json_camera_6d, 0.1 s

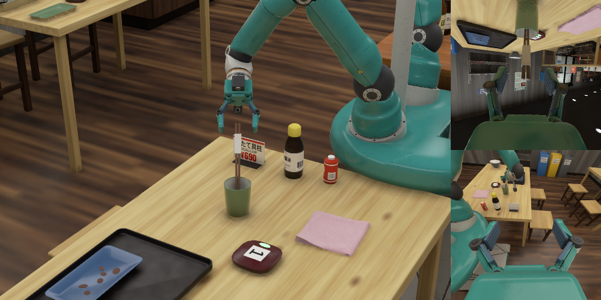R 213 -480 2290, -51 65 -56, -85 -33 40, 96. L 31 -57 1868, -2 85 -53, 100 0 -4, 70. Camera 1020, -2 -88 -47
{"right": {"position": [0.213, -0.480, 2.290], "rotation": [-0.084, -0.683, -0.726, -0.855, -0.325, 0.405], "gripper": 0.096}, "left": {"position": [0.031, -0.057, 1.868], "rotation": [0.034, 0.533, 0.845, 0.999, 0.001, -0.041], "gripper": 0.070}}

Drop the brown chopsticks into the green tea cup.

{"right": {"position": [0.213, -0.480, 2.290], "rotation": [-0.084, -0.682, -0.726, -0.855, -0.326, 0.405], "gripper": 0.096}, "left": {"position": [0.032, -0.095, 1.874], "rotation": [0.032, 0.534, 0.845, 0.999, 0.001, -0.039], "gripper": 0.070}}
